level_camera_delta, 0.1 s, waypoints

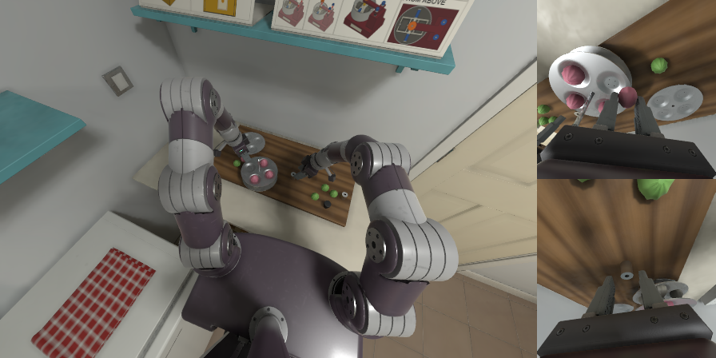R 144 684 473, -41 88 23, -46 1 -89, 43. L -103 630 526, 23 96 13, -47 -1 88, 31. Base. Head 18 57. Camera 767, 0 84 54, 100 0 0

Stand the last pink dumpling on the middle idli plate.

R500500500499501499500 L522512472499512500499 B500500500 E499500
